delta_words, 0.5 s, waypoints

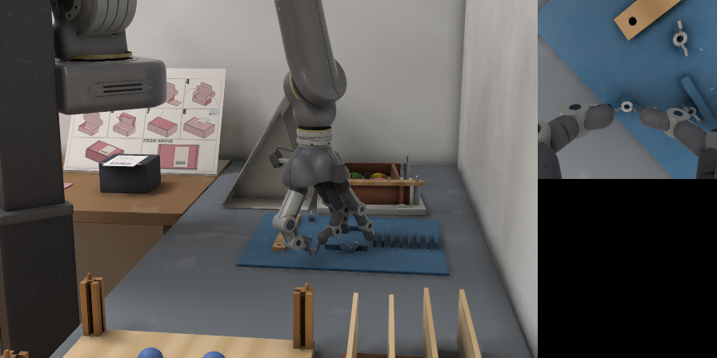R 75 417 1270, 0 100 -1, 75 0 66, 26, tips 0 -26 158, 30 111 168, 0 23 160, -30 111 168. Base. Camera 453, 0 23 97, 100 1 0

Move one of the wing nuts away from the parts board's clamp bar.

R right 1 down 11 tipaway 1 close 15t500502499i500500500m500497499r500500500 B500500500
